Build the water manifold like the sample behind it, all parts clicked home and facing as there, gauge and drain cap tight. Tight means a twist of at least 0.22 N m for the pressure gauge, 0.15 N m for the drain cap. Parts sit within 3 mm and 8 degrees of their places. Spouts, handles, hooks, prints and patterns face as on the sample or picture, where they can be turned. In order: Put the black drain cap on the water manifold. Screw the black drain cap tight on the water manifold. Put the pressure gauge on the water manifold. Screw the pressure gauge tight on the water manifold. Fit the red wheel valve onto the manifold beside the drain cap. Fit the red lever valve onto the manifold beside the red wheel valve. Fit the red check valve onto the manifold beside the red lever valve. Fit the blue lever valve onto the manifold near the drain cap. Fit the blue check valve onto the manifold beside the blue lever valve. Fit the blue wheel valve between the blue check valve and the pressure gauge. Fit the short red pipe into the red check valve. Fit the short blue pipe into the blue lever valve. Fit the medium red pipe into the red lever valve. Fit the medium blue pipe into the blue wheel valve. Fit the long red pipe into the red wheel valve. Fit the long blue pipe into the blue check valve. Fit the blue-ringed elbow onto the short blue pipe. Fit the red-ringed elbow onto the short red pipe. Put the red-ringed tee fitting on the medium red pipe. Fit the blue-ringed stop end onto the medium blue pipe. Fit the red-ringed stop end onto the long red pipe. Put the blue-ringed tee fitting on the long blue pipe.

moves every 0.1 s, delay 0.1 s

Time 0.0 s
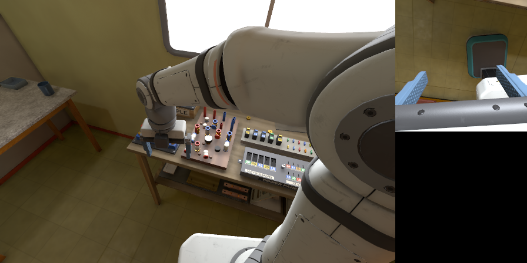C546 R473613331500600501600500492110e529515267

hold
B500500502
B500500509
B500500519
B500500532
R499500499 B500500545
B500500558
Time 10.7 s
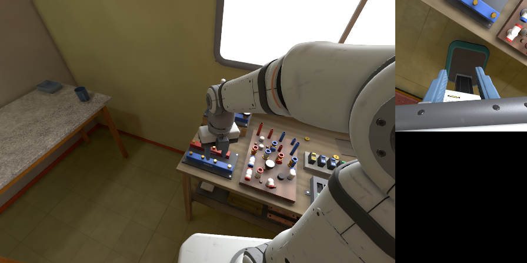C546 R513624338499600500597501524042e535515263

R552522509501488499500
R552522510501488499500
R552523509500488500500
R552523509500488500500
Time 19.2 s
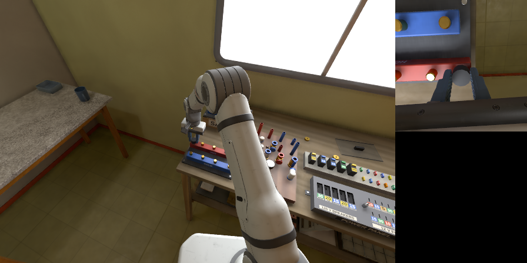C546 R490678403500600500410500543028e512558337

R500502501500558499500
R500502501500558499500
R500502501500558499500
R500502500500558499500
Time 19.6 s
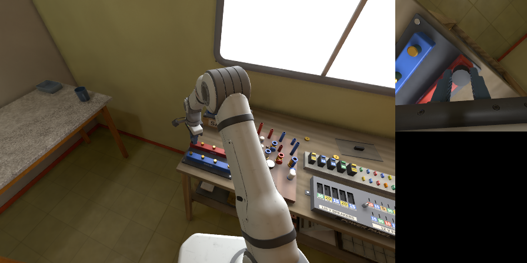C546 R490678403499600500468500595028e512558337

R501502500500557499500
R501502500500557499500
R501502500500558499500
R501502500500558499500
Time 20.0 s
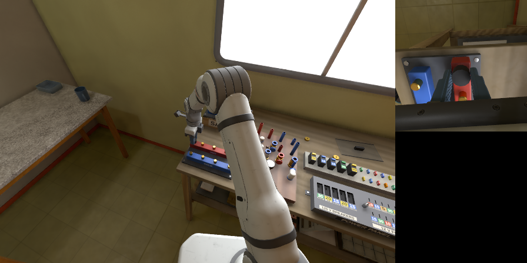C546 R490678403499600500544500590028e512558336

R500502500499558498500
R500502500499557498500
R500502500500557499500
R500501500500558499500
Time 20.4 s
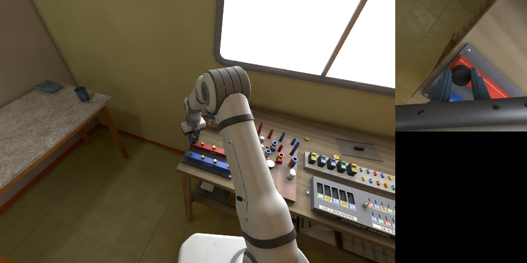C546 R490678403500600500595500532028e511558337

R500501500500558499500
R500501500500558499500
R500501500500557499500
R500501500499557499500
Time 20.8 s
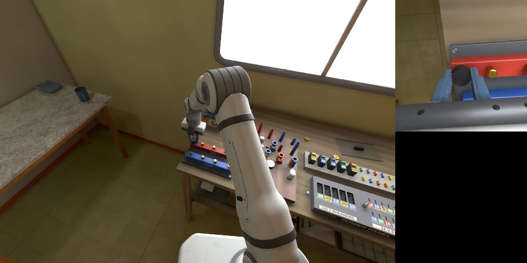C546 R491678403499600500589501455028e512558337

R500501500499557499500
R500501500499557499500
R500501500499557499500
R500501500499558499500
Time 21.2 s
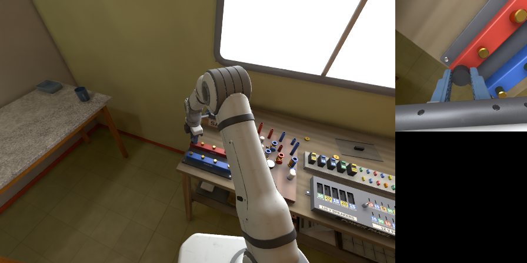C546 R491678403499600501531501405028e512558337

R500501500499558499500
R499501500499557499500
R499501500499557499500
R499501500499557499500
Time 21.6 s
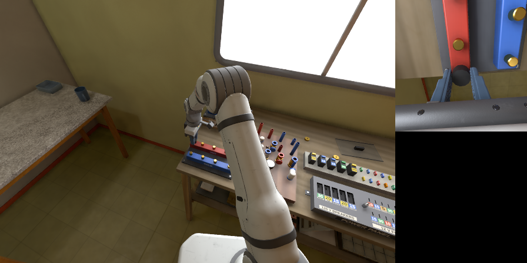C546 R491678403500600501454501411028e512557336

R499501500499553500500
R500501500499535500500
R500501501499515500500
hold
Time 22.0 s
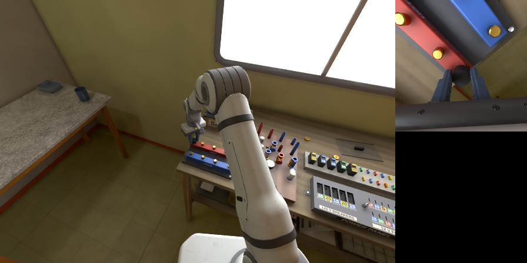C546 R491678403500600500412500453028e511558336

hold
R500500500500500500500
hold
hold
hold
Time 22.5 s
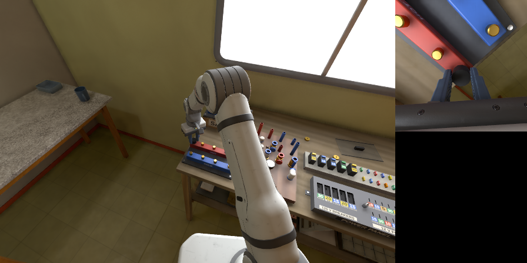C546 R491678403500600500411500454028e511558336

R500500500500500500510
R500500500500500500507
hold
hold
R500500500500498500500
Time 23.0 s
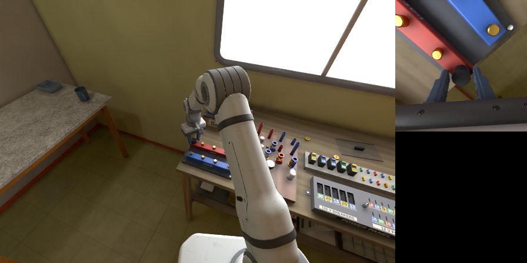C546 R491678403500600500411500454035e511558336

R500500500500482501500
R499500500499461501500
R500500500499447500500
R499500500500443500500
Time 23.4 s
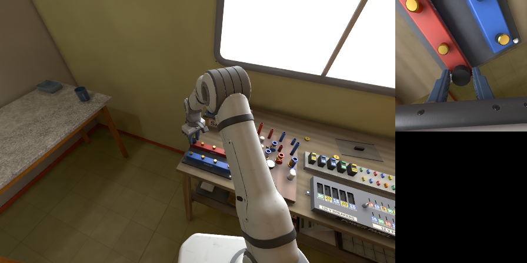C546 R490678403500600500432500427035e512558336

R500500500500443501500
R500499500500443501500
R500500500500443500500
R500500500500443500500
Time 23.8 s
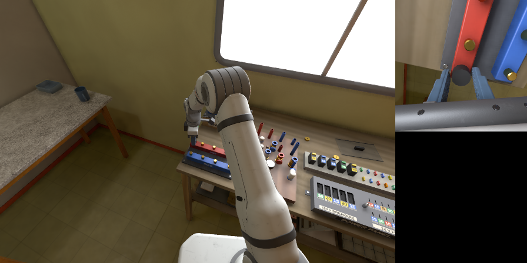C546 R490678403500600500504500400035e511558337

R500500499500443500500
R501499500500443501500
R500499500499442501500
R500500500499443500500
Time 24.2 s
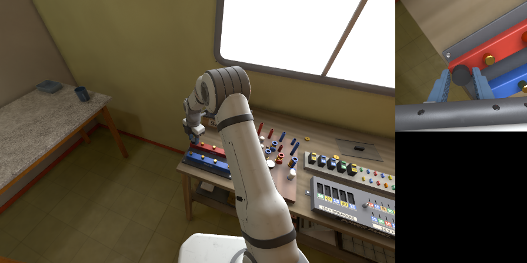C546 R491678403500600500574500433035e511558336

R500500500500443500500
R500500500500443501500
R500499500500443501500
R500500500500443500500
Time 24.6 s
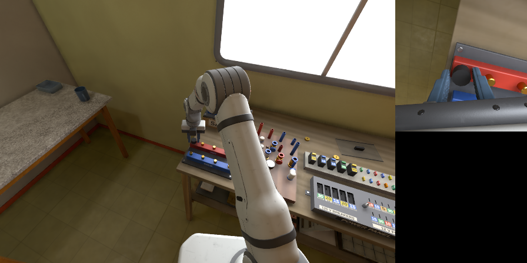C546 R491678403500600500600500505035e511558337

R500500500500442500500
R500499499500442500500
R500499500500443501500
R500500500500443501500
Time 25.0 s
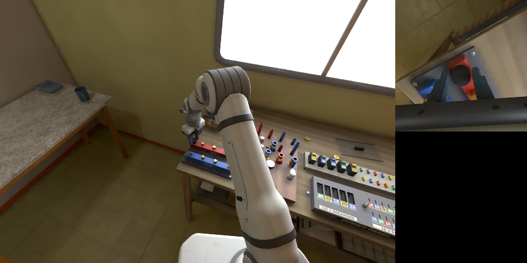C546 R491678403500600500566500575035e511558336

R500500500500443500500
R500500500500443500500
R499499499500443500500
R500500499500443500500
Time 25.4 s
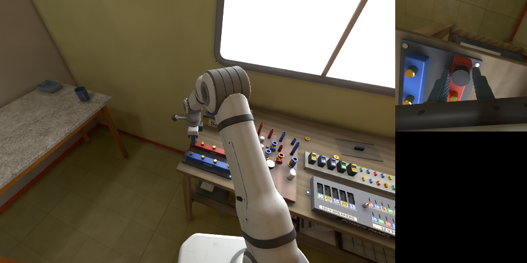C546 R490678403500600500493500600035e511558336

R500500500500443500500
R500500500500443501500
R500499500500443501500
R501499500500443500500
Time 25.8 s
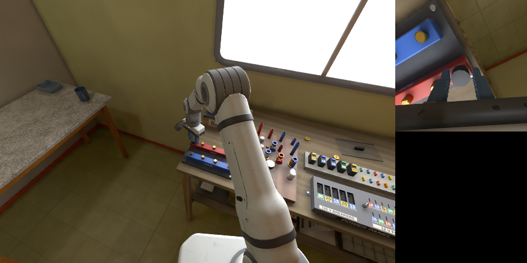C546 R490678403500600500424500565035e511558336

R500500500500443500500
R500500500500444500500
R500500500500460501500
R500499500500481500500
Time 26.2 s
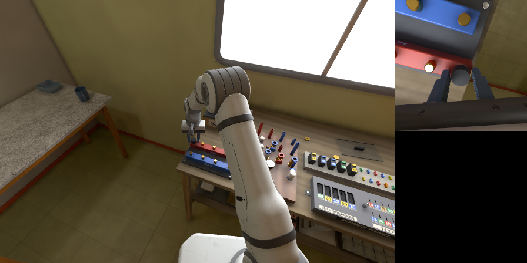C546 R490678403500600500400500494035e511558336

hold
R500500500500500500465
hold
hold
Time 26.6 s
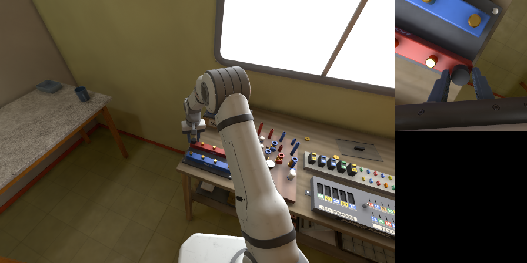C546 R491678403500600500401500486034e511558336

hold
hold
hold
R499500500500522500500
R499500500500544500500
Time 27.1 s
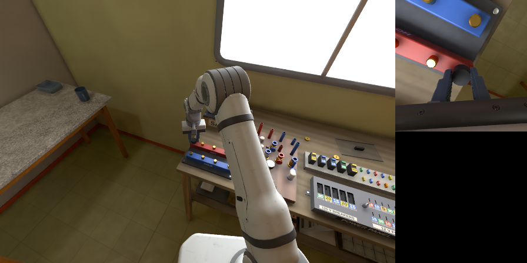C546 R491678403500600500401500487027e512558336

R499500500500557500500
R499500500500558499500
R499500500500558499500
R499500500500557499500
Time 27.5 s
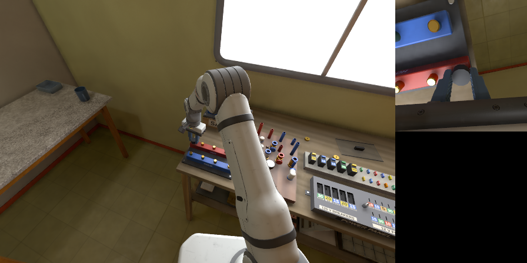C546 R490678403500600500420500559027e511558337

R499500500500557499500
R499500500500558499500
R499500500500558499500
R499500500500558499500
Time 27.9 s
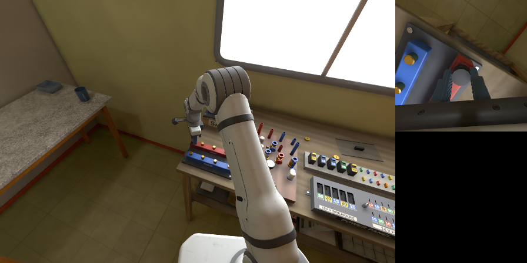C546 R491678403500600500486499599027e511558336

R499500500499557499500
R499500500499557499500
R499500500500558500500
R499500500500558500500
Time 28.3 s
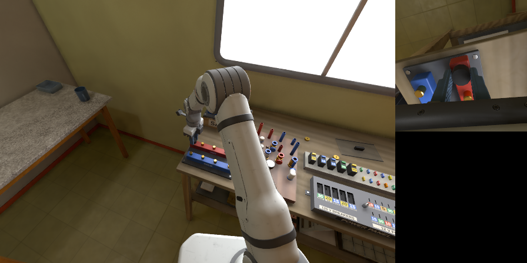C546 R491679403500600500560500580027e511558337

R499500500500558500500
R499500500500557500500
R499500500500557499500
R499500501500557499500
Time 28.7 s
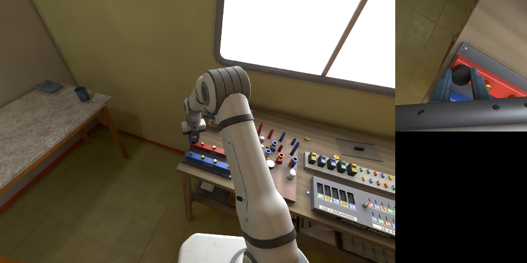C546 R491679403500600500599500513027e511558336

R499500501500558499500
R499500500500557499500
R500500500500557499500
R500501500500557499500
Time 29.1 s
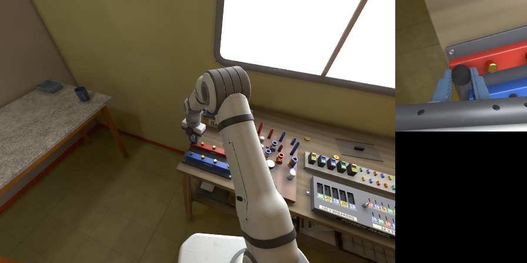C546 R490679403500600500579500438027e511558336

R500501500499558499500
R500501500499558499500
R500501500499558499500
R500501500499557499500
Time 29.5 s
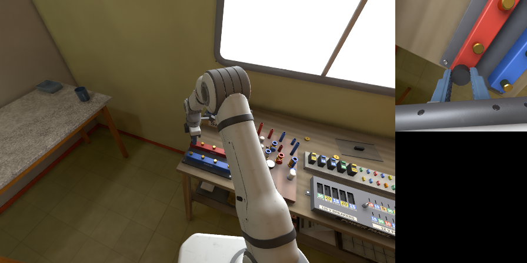C546 R490679403500600500511500401027e511558337

R500501500499557499500
R500501500499557499500
R500501500499558500500
R500501500500554500500
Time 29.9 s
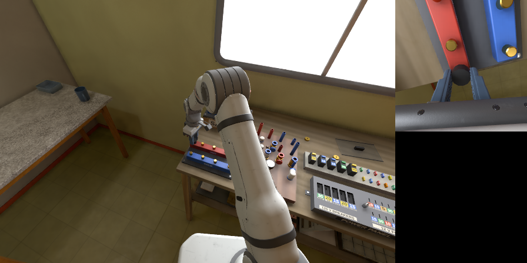C546 R490679403500600500437500422027e511558337

R500501500500535500500
R500501500499515500500
hold
hold
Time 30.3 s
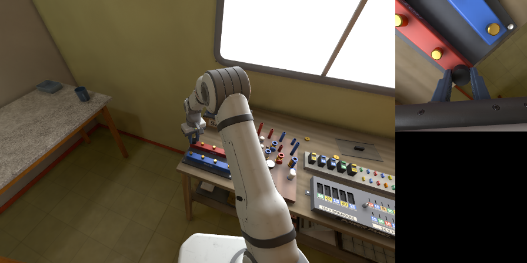C546 R490679403500600500411500455027e511558337

R499501500500499500510
R499501500500499500508
hold
hold
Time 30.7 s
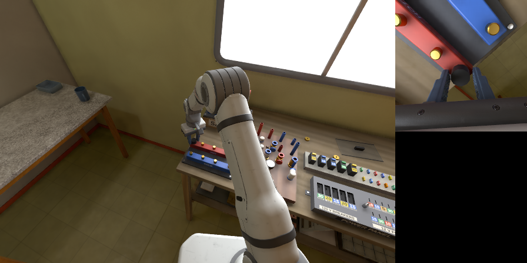C546 R490679403500600500411500454035e511558337

R501499499500497500500
R501499499500478500500
R500499500500458500500
R500499500500445500500
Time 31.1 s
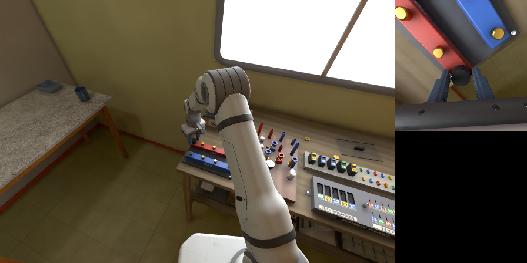C546 R491679403500600500421500438035e511558337

R500500500499443500500
R500500500499443501500
R500500500500443501500
R500500500500443501500
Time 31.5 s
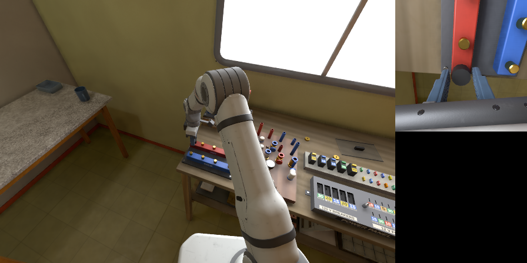C546 R490679403500600499487499401035e511558337

R500499499500443500500
R500500500500443500500
R500500500500442500500
R500500500500442501500
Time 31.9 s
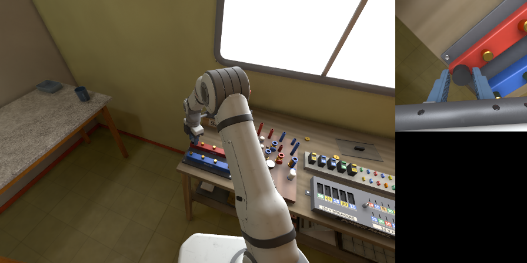C546 R490679403500600500562500421035e511558337

R500499500499443501500
R500499500500443500500
R500500500500443500500
R500500499500443500500
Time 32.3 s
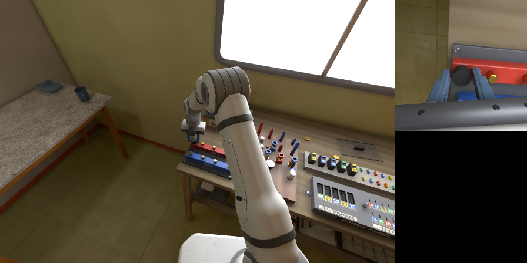C546 R490679403500600500599500489035e511558337

R500500500500443500500
R500499500500443501500
R500499500500443501500
R501500500500443500500
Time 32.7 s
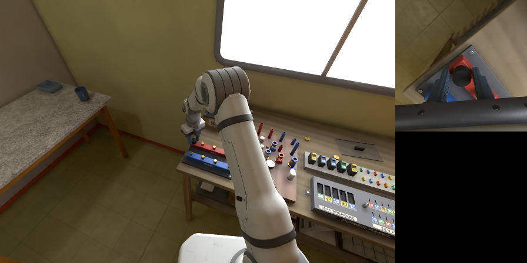C546 R490679403500600500578500563035e511558337

R500500500500442500500
R499500499500442500500
R500499500500443500500
R500500500500443500500
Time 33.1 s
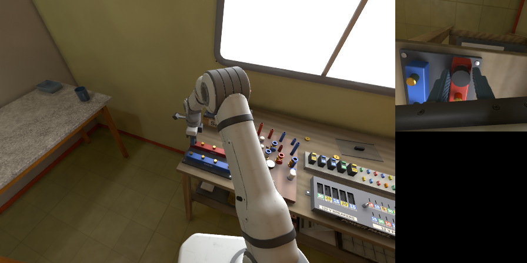C546 R490679403500600500509500600035e511558337

R500500500500443500500
R500500499499443501500
R500499500500443501500
R500499500500443501500
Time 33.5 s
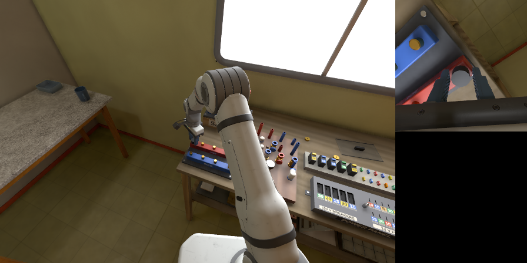C546 R490679403500600500436500577035e511558337

R500500500500442500500
R500500500500442500500
R500500500500446500500
R500499499500465500500
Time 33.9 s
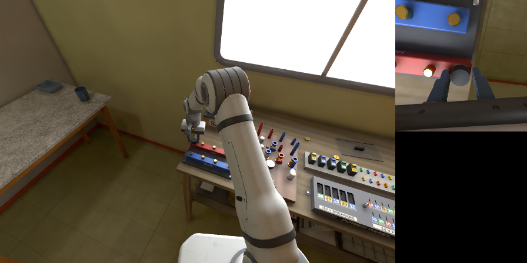C546 R490679403500600500400500508035e511558337

R500499499
hold
R500500500500500501464
hold
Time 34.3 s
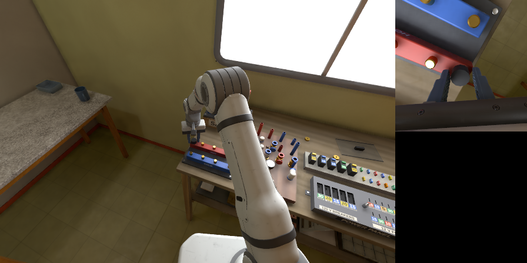C546 R490679403500600500401500486035e511558337

R501500500500500500500
hold
hold
hold
R499500500500523500500
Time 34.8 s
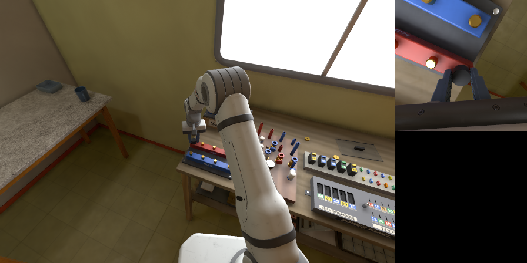C546 R491679403500600500401500486028e512558337

R499500500500546499500
R499500500500558499500
R499500500500557499500
R499500500500545499500
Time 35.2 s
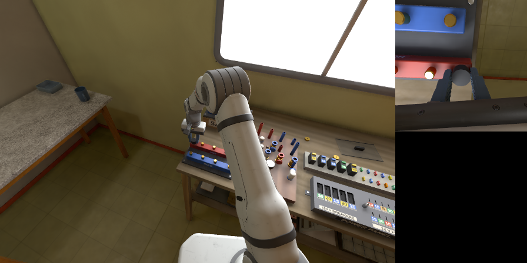C546 R490679403499600500406500534028e511558337

R499500500500531499500
R499500500500522499500
R499500500500520499500
R499500500500520499500
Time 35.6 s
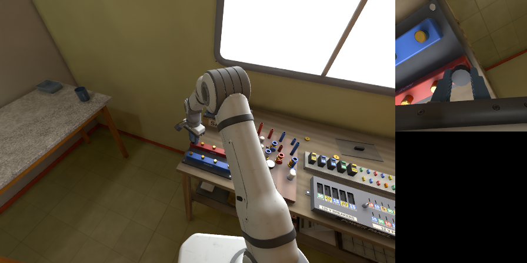C546 R490679403499600500434499575028e511558337

R499500500499522499500
R499500500499535499500
R499500500499549499500
R499500500499557499500
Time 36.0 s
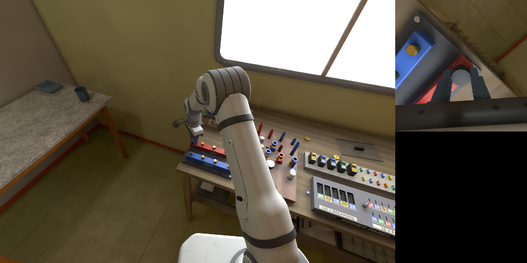C546 R490679403499600500463499593028e511558337

R499500500499559499500
R499500500499560499500
R499500500499560499500
R499501500499560500500
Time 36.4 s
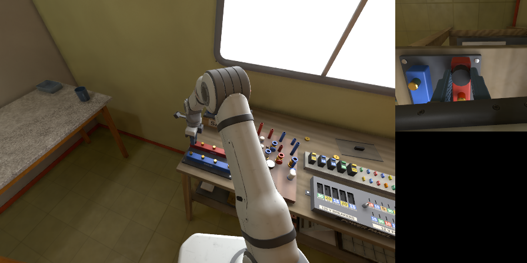C546 R491679403500600501541500591028e511558337

R499501500500560500500
R499501500500560500500
R499501500500559500500
R499501500500559500500
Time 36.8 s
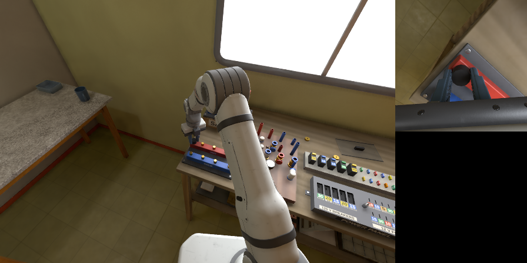C546 R491679403500600500595500532028e511558337

R499501500500557499500
R499501500500545499500
R499501500500531499500
R499501500500522500500
